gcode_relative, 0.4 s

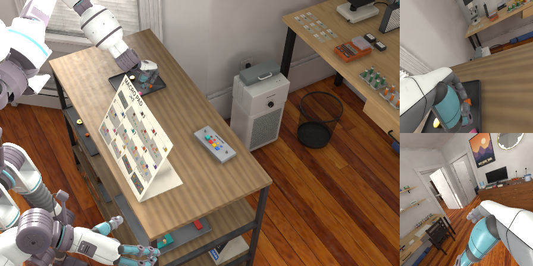R 653 -322 511, 41 70 -58, 88 -48 4, 119, tips 21 -14 152, 30 130 154, 6 130 155. L 269 700 10, 0 -3 -100, -25 -97 3, 1, tips 24 -41 133, 27 -72 135, 9 -54 86. Base. Camera 990 -926 1702, -18 63 -75, 95 30 2

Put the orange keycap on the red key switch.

T2 G91 G1 X-4.9 Y-4.7 Z13.9 A3.1 B-0.5 C-1.8 S2.8
T2 M100 (thumb) -0.3 4.9 1.1
T2 M100 (index) -0.8 -3.8 1.4
T2 M100 (middle) 0.0 -0.2 3.7
